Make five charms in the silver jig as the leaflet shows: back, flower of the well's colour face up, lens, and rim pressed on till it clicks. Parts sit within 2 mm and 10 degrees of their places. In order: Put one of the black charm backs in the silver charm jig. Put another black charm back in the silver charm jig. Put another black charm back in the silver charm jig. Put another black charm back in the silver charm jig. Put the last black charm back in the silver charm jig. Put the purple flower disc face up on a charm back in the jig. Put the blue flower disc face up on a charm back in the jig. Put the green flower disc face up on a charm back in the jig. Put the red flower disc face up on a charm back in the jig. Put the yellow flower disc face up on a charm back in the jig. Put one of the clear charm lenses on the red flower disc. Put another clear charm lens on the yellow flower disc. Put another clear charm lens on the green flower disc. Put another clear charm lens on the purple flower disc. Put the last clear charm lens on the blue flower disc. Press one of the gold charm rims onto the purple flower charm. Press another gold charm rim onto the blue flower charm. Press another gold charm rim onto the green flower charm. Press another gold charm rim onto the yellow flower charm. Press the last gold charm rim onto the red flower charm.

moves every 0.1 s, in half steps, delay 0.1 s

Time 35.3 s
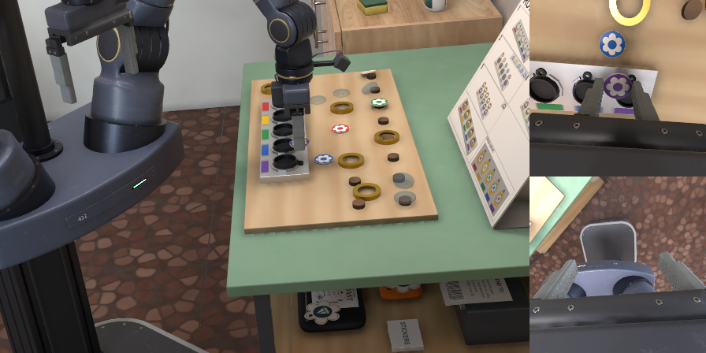C529 R429618528500600500438500422110e365558573 L496685596498600497499497400037e461564629

L477512483
L488510492
L493506498
hold
hold
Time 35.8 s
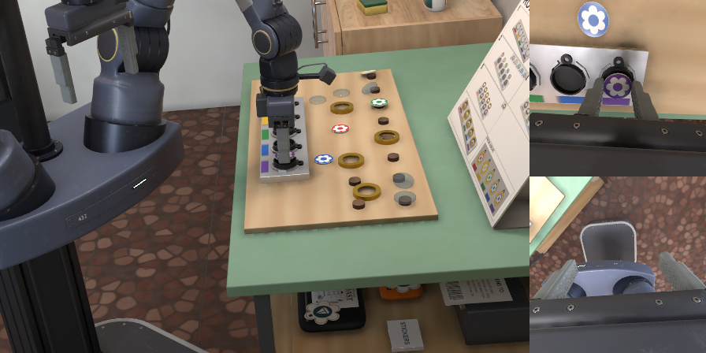C529 R429618528500600500438500422110e365558573 L492688593497600497497497400037e462565627

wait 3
L499502501
L497504500499500501512
L497502500
hold
hold
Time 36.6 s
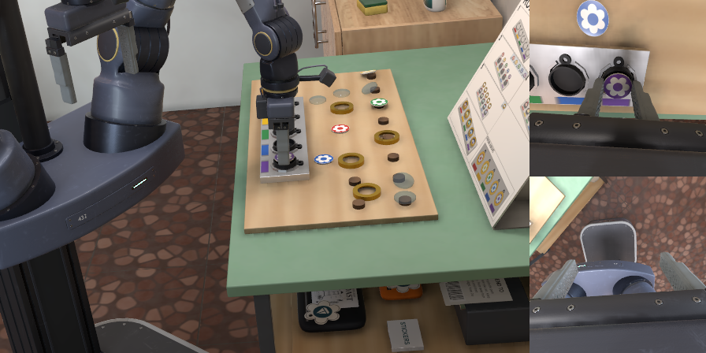C529 R429618528500600500438500422110e365558573 L492689593497600496497496400044e463565627

hold
hold
hold
L511488506501504499500
L528478513501510499500
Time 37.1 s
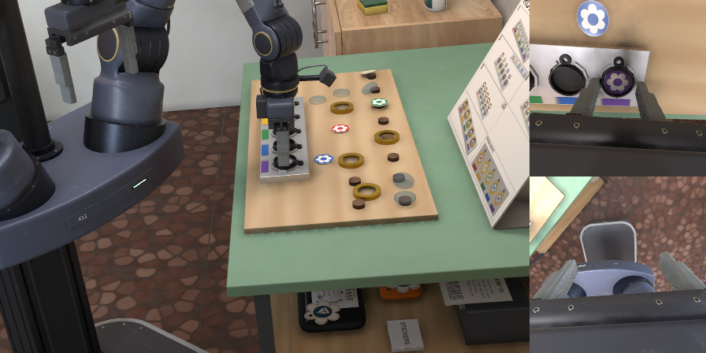C529 R429618528500600500438500422110e365558573 L492688593497600496497496400049e463565627

L553482523500522497500
L573494531502534496500
L572512532504544496500
L551524524504544496500
L528524513503532497500
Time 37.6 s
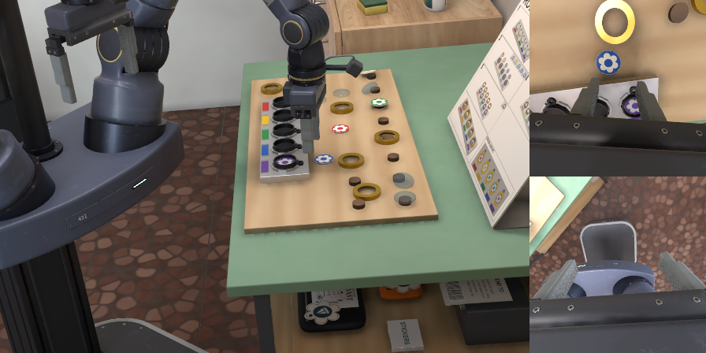C529 R429618528500600500438500422110e365558573 L508688600499600499469499405049e469569629

L510518505500520497500
L501510501
hold
L497498500
hold
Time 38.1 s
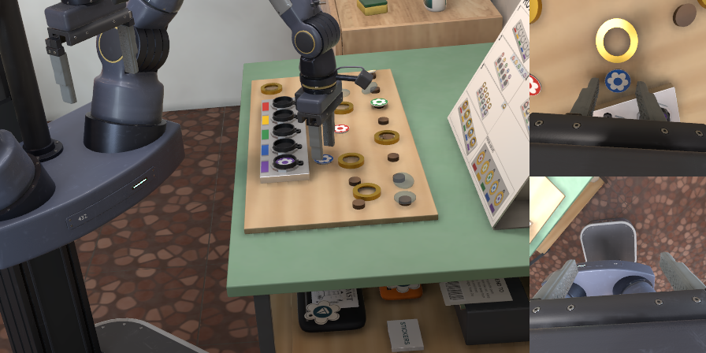C529 R429618528500600500438500422110e365558573 L511691601500600500457500410049e471570629

hold
hold
L499506501
L497516500
L497518500
L497516500501500499485
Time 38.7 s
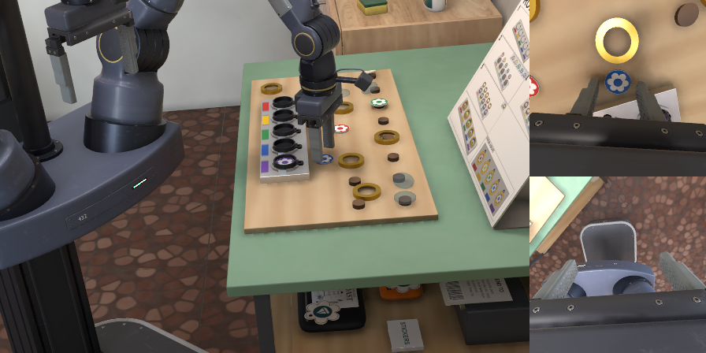C529 R429618528500600500438500422110e365558573 L510694601500600500457500410049e473572628

L499510501
hold
hold
hold
hold
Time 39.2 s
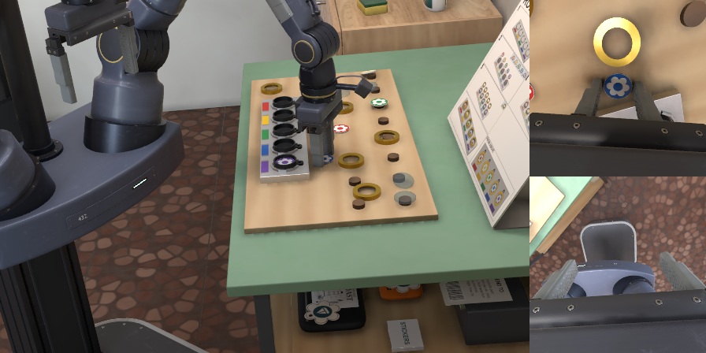C529 R429618528500600500438500422110e365558573 L510696601500600500457500410037e474572627

hold
hold
L496484501500498500500
L493468501499494501500
L480452507499484501500
L464446516499474501500
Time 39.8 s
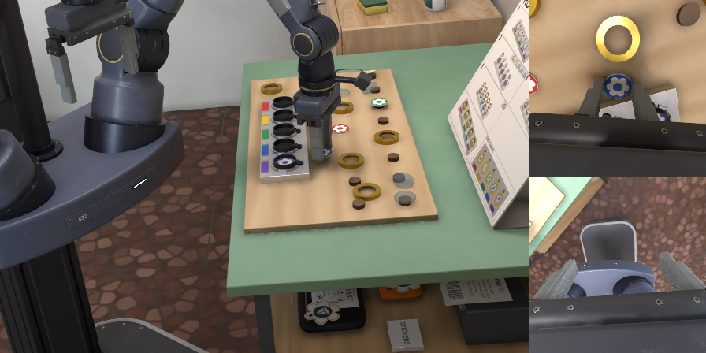C529 R429618528500600500438500422110e365558573 L509690602500600500462500407037e469569630

L442460528499462501500
L429482534497456503500
L436500530497458503500
L453510523497464503500
L471514512499476501500
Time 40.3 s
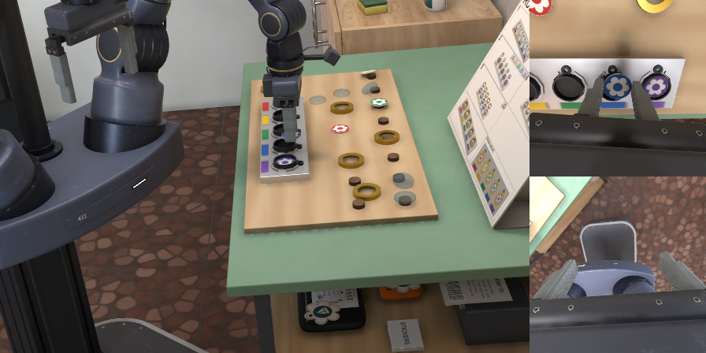C529 R429618528500600500438500422110e365558573 L494686609499600497498497400037e458563637

L484512506500486500500
L494506502500494500500
hold
hold
L497500500
hold
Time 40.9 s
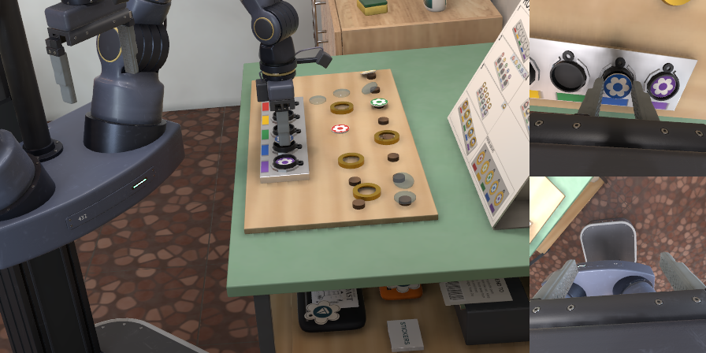C529 R429618528500600500438500422110e365558573 L492687610499600496504496400037e458563637

hold
hold
L497502500
L497504500
L499504501500500500512
hold
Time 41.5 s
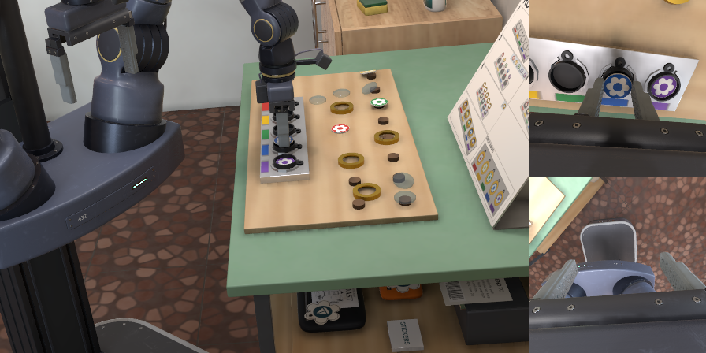C529 R429618528500600500438500422110e365558573 L492688610499600496504496400037e459563636

hold
L499498499
hold
hold
hold
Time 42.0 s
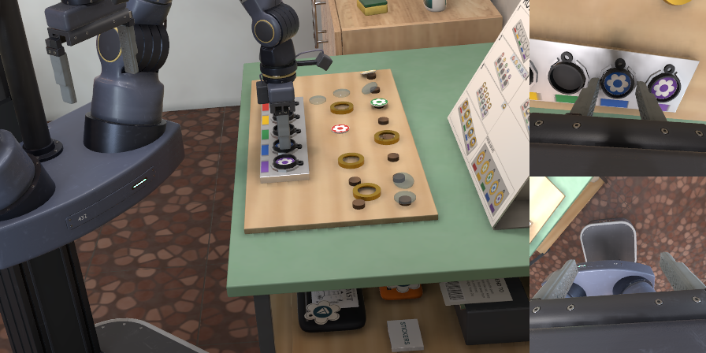C529 R429618528500600500438500422110e365558573 L492689610499600496504496400049e459563636

hold
L504490507
L515482516
L532482530
L548486545
L562492557501502499500
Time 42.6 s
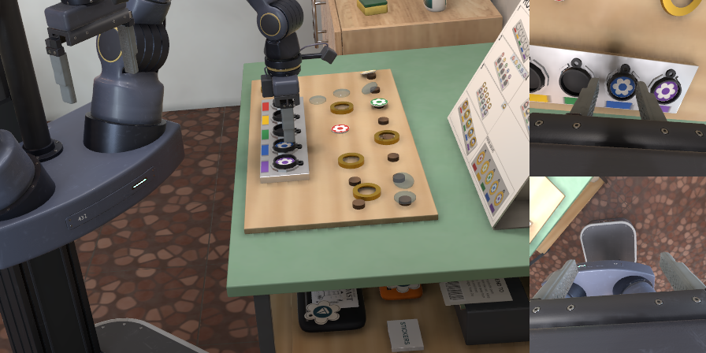C529 R429618528500600500438500422110e365558573 L497686615499600496504496400049e459564640

L570496564
L573498567503502500500
L573498567503502500500
L571498565501502499500
L573498567503502497500
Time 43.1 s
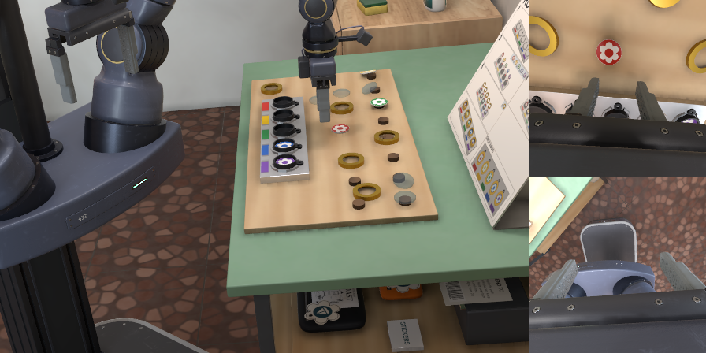C529 R429618528500600500438500422110e365558573 L517685632499600498502498400049e467568641

L571498565
L571498565501502499500
L567502563501502499500
L562504557503502497500
L548508545
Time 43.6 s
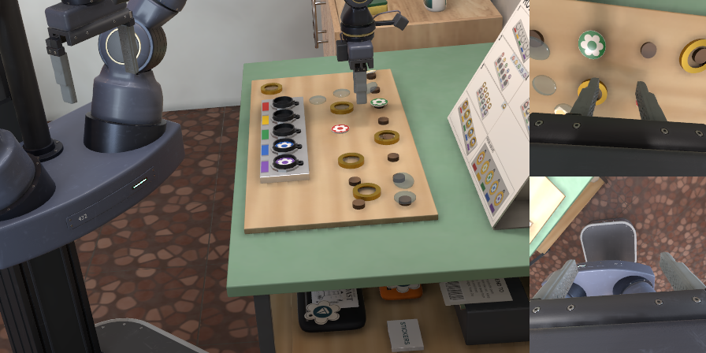C529 R429618528500600500438500422110e365558573 L536686650499600499500499400049e478577644

L534510532501502499500
L520512520
L508510509
L503506503
L499500501
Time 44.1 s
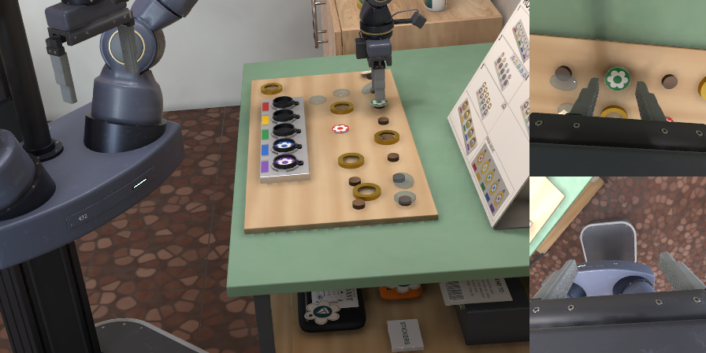C529 R429618528500600500438500422110e365558573 L544689656500600500499500400049e483582645

hold
hold
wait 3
L497496497
hold
L497498500
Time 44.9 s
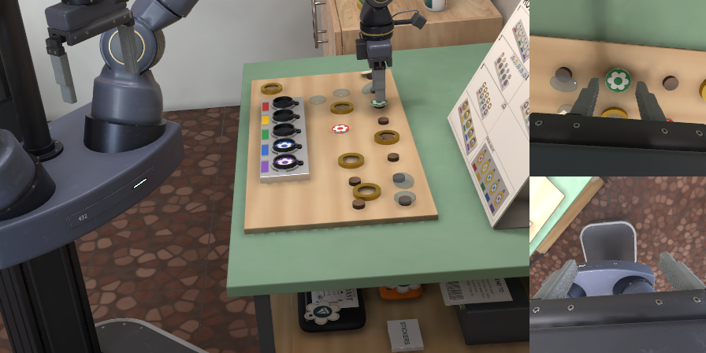C529 R429618528500600500438500422110e365558573 L544689656500600500499500400049e483582645

hold
hold
L497506500
L497516500
L497518500
L499514499500500500485
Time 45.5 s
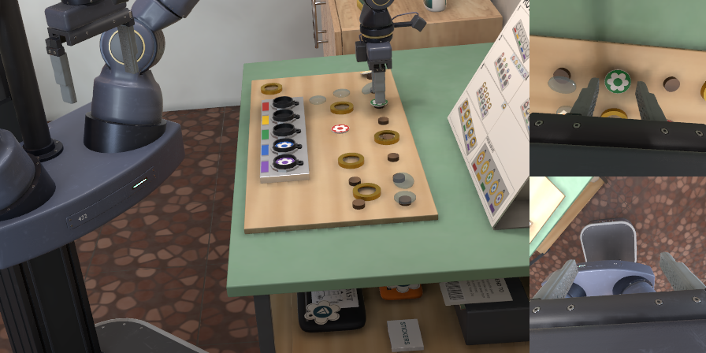C529 R429618528500600500438500422110e365558573 L543691656500600500499500400049e484583645

L497508500
L497504500
hold
hold
hold
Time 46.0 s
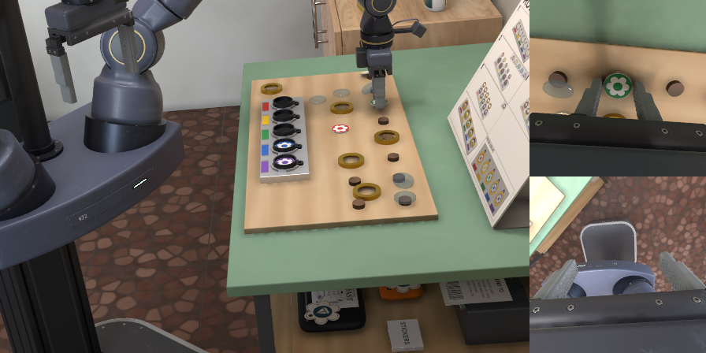C529 R429618528500600500438500422110e365558573 L543694656500600500499500400037e485584645

hold
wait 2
L496484498
L489468494
L470458484
L446458473
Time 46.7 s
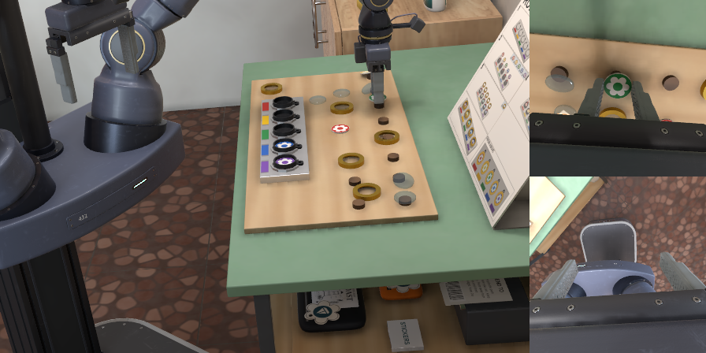C529 R429618528500600500438500422110e365558573 L541688655500600500499500400037e481580645

L427470460
L411482451
L407492449
L407496449
L408498448
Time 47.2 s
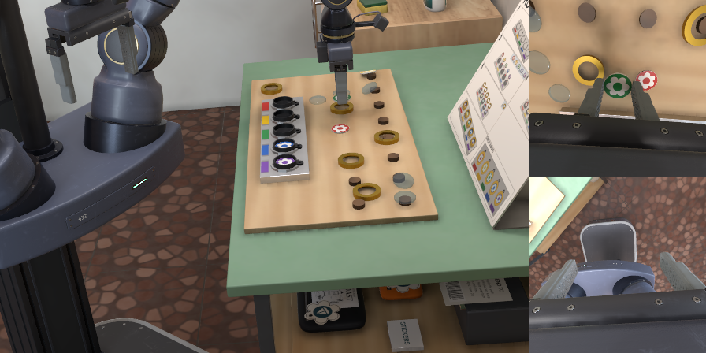C529 R429618528500600500438500422110e365558573 L519684642500600500499500400037e465568644

L404498446
L411500451
L418504456
L431508462
L448510471
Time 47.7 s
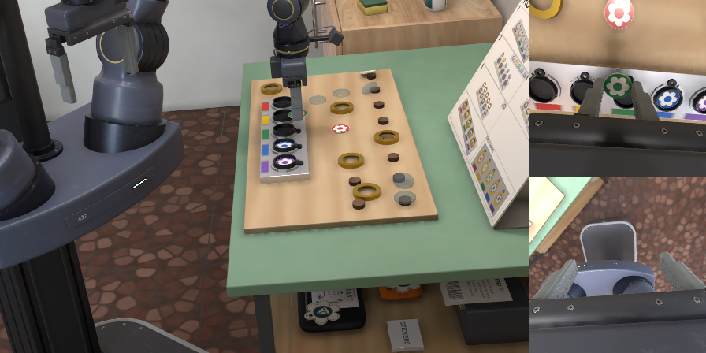C529 R429618528500600500438500422110e365558573 L496685629500600500499500400037e454562645

L470510484
L485510492
L492506497
hold
hold
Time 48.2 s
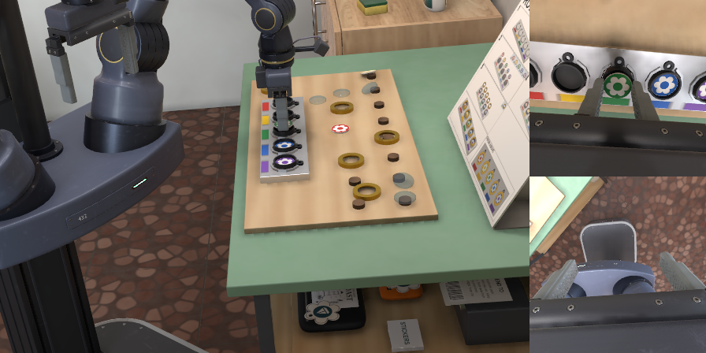C529 R429618528500600500438500422110e365558573 L492687627500600500499500400037e454562644

hold
L500502500
L500504500
L499506501
L497504500500502500511
hold
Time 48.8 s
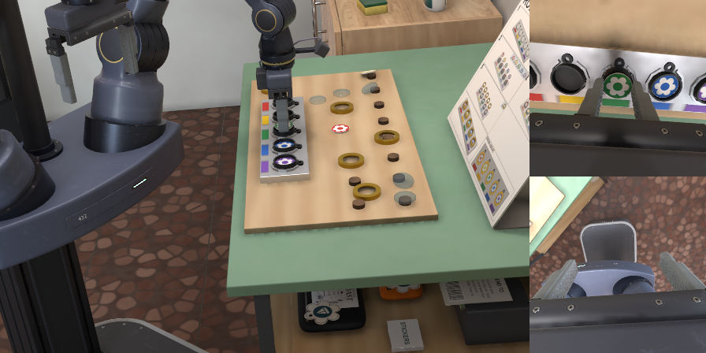C529 R429618528500600500438500422110e365558573 L492689627500600500499500400037e456563643

hold
hold
hold
hold
hold
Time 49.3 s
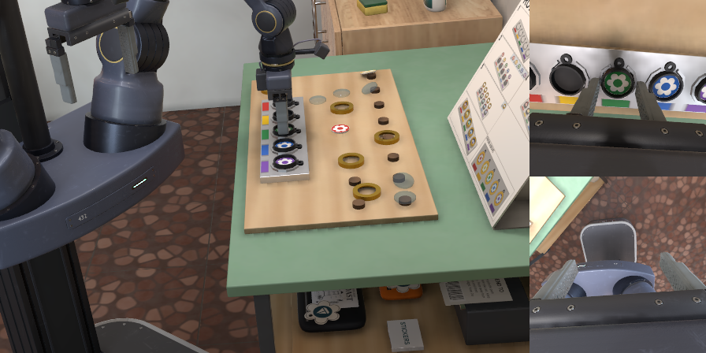C529 R429618528500600500438500422110e365558573 L492689627499600500498500400048e456563643

hold
L504486502
L517476504501504499500
L545480508501514499500
L576490513500524500500
L593500517500532500500
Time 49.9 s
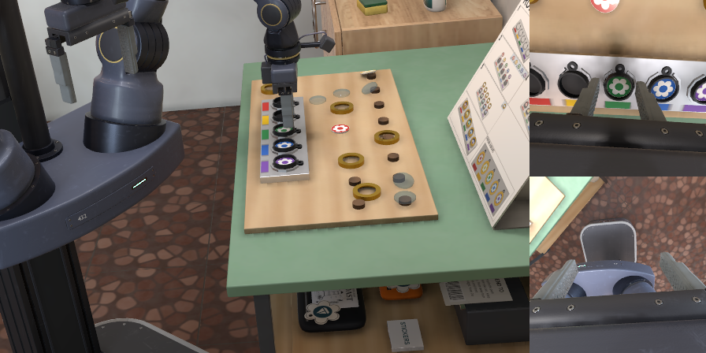C529 R429618528500600500438500422110e365558573 L499685628500600501491501400048e458564643

L597506518500538500500
L578514516499536499500
L553522512499530499500
L529522506500520497500
L511518501501512499500
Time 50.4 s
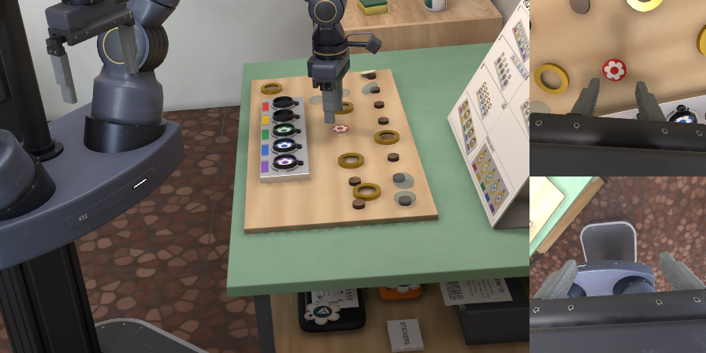C529 R429618528500600500438500422110e365558573 L520689632500600500462500408048e471571641

L500508500500506500500
hold
hold
hold
L497506500
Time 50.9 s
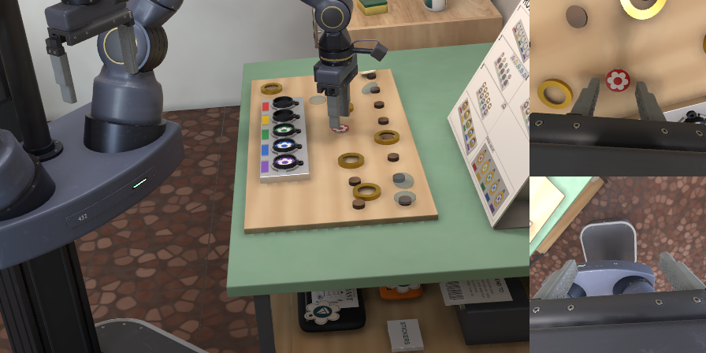C529 R429618528500600500438500422110e365558573 L521691632500600500458500409048e472572641

L497514500
L497518500e511510503
L499516499501500499485e511510503
L497508500e507506502
L497502500e503502500
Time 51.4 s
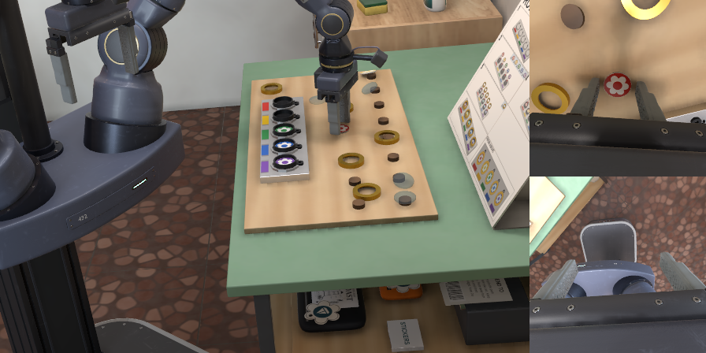C529 R429618528500600500438500422110e365558573 L521695632500600501458501409048e475574641

Le501500499
hold
hold
hold
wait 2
L497486500
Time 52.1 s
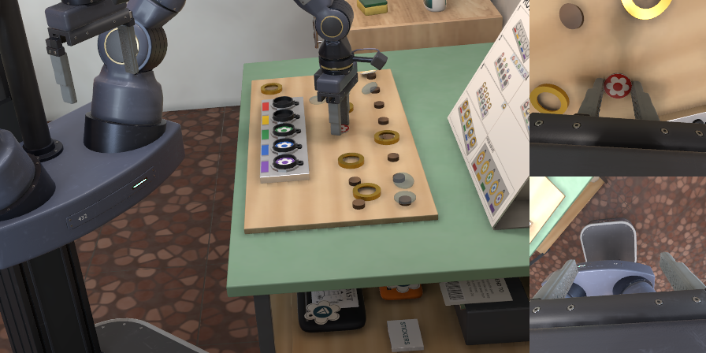C529 R429618528500600500438500422110e365558573 L521695632500600501458501409037e475574641

L493470504499496499500
L482456516500490500500
L467452529500486500500
L452460545500480500500
L438472560500476500500
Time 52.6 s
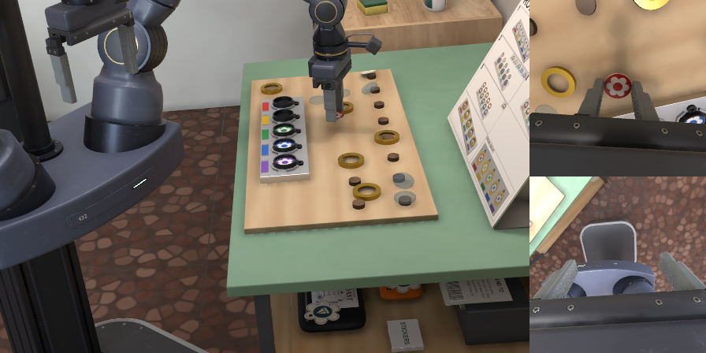C529 R429618528500600500438500422110e365558573 L516686637501600500466501406037e464567645

L435486563499476501500
L434496564500474500500
L435500563501474501500
L440502559501476501500
L452506548500478500500
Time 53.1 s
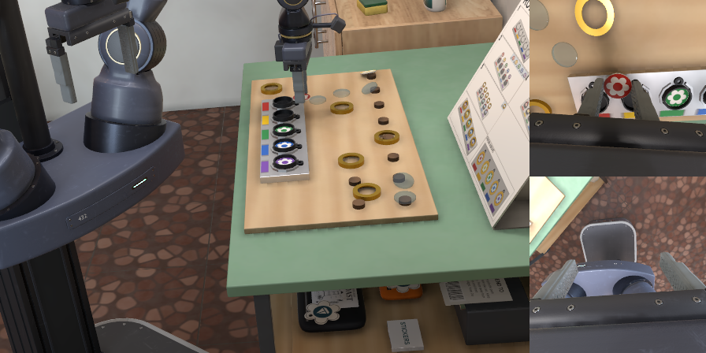C529 R429618528500600500438500422110e365558573 L499684654500600500489500401037e451563651

L464510535500482500500
L476510521500488500500
L487508509500492500500
L496504504
hold
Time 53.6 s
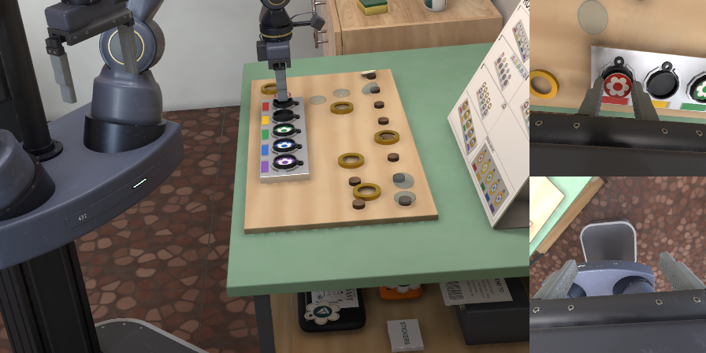C529 R429618528500600500438500422110e365558573 L492687661500600500502500400037e451563652

hold
hold
L499504499
L499508499
L499506499
L497502500500500500512
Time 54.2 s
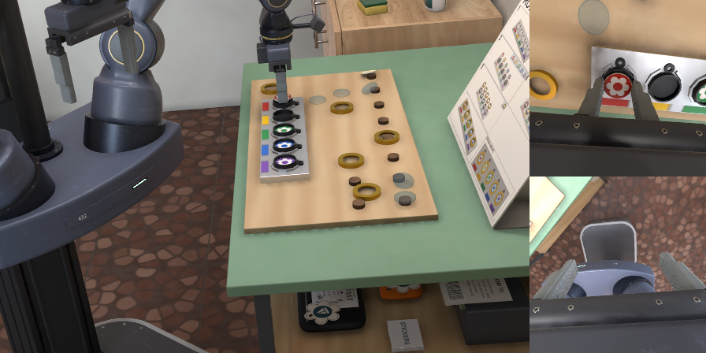C529 R429618528500600500438500422110e365558573 L492688661500600500502500400037e452563652

L497502500
hold
hold
hold
hold
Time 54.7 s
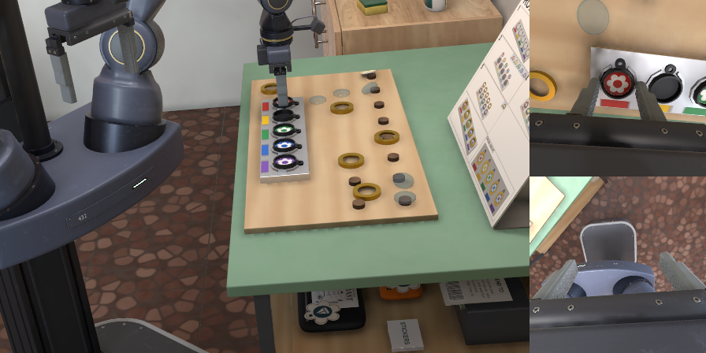C529 R429618528500600500438500422110e365558573 L492689661500600500502500400049e453563652

L501486501500502500500
L507476507499506499500
L526478523497514497500
L546488542495524497500
L562494555490534495500
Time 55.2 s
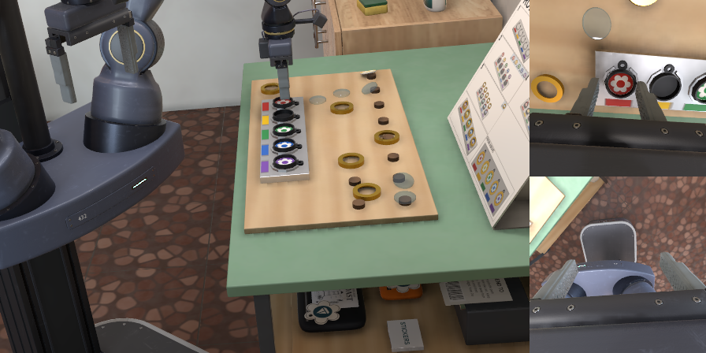C529 R429618528500600500438500422110e365558573 L496685664501600498494498400049e453564652

L569498562489542494500
L569498562491544492500
L571498562491544490500
L571498562491544490500
L571498565491544490500
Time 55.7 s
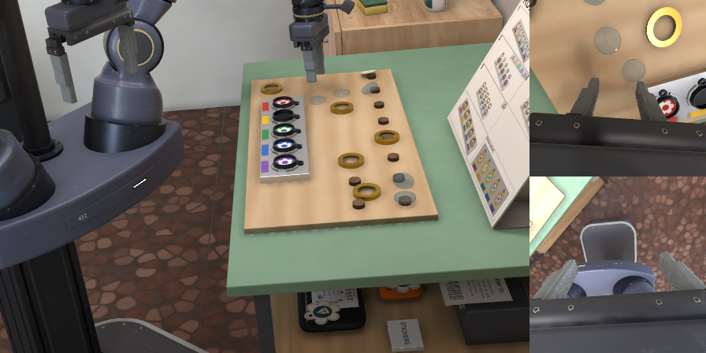C529 R429618528500600500438500422110e365558573 L516685681505599487457491410049e467573659

L570496564491542487500
L569498562492540485500
L568502558492542485500
L562508552492542485500
L552514540492538485500
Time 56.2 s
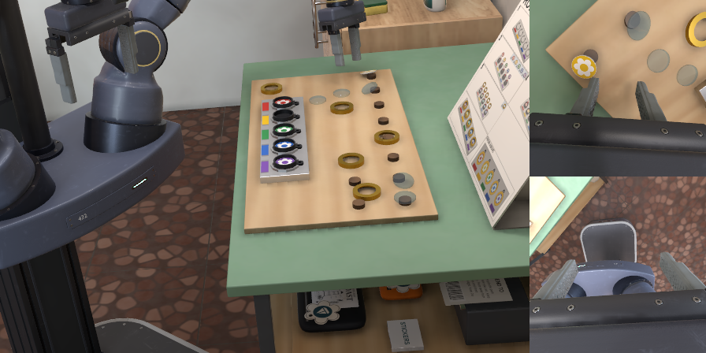C529 R429618528500600500438500422110e365558573 L535685698508597476424491436049e478590672

L537518523495530486500
L522516510496520490500
L510512502499512493500
hold
L499500499
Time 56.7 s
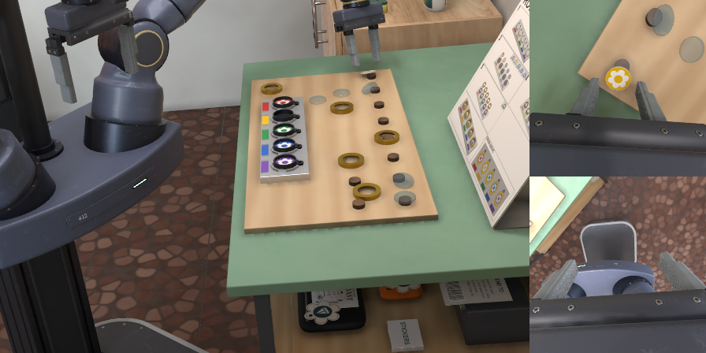C529 R429618528500600500438500422110e365558573 L542690703511595470412496454049e480599677

hold
hold
L499506496496500501500
L498512491491500502500
L498514491493500501500
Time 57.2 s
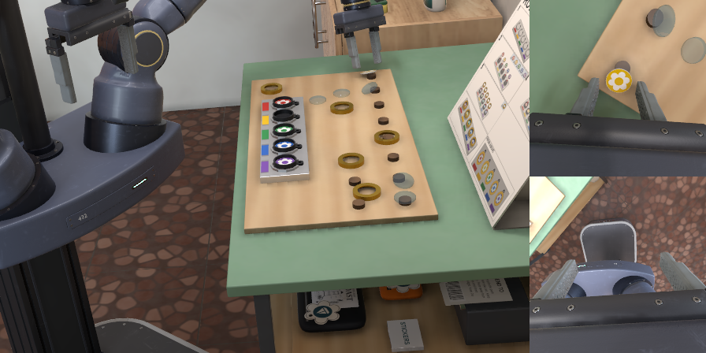C529 R429618528500600500438500422110e365558573 L542692702510594467412494454049e481601677

L499512496497500500485
L499508496
hold
hold
hold
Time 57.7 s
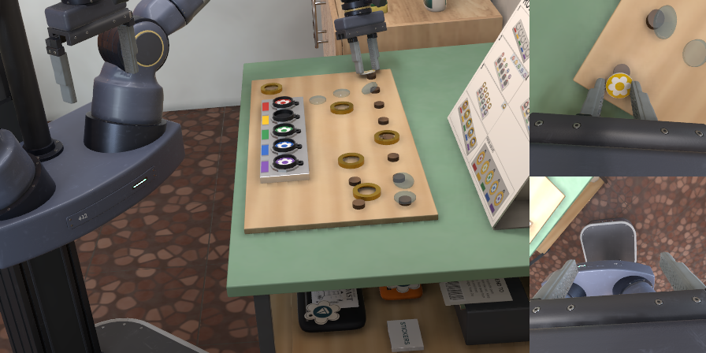C529 R429618528500600500438500422110e365558573 L543694701510594466412493454034e482602678

hold
hold
L499498499501500499515
hold
L497498500
hold
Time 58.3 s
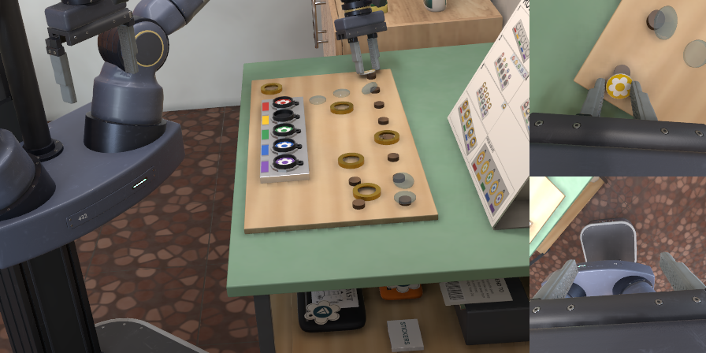C529 R429618528500600500438500422110e365558573 L543694701511594467412494454046e481602678

hold
hold
L497500497503500497500
L496502496506498492500
L495500497508498491485
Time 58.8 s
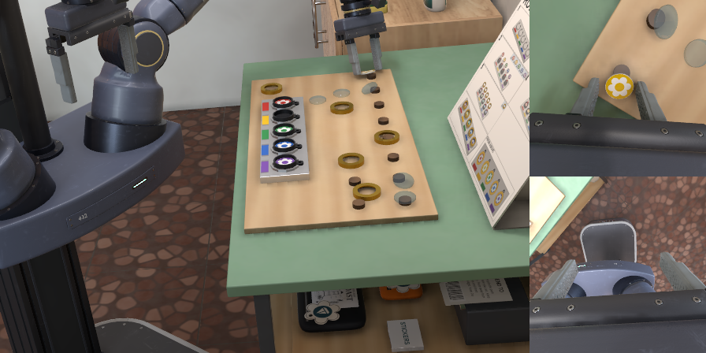C529 R429618528500600500438500422110e365558573 L543694700513594469412497453049e481600677

hold
L499498499
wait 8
L499500499
hold
hold
L496486501501498501500
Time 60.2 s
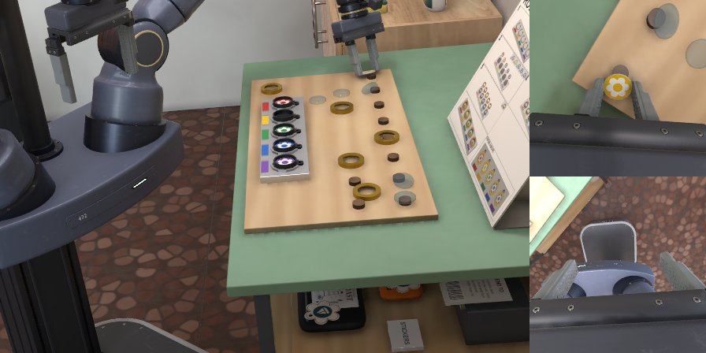C529 R429618528500600500438500422110e365558573 L542694700515594471412500453037e480598677

L490472501501496501500
L474456491501490504500
L457450476502484509500
L443460454505478512500
L436478434506472513500
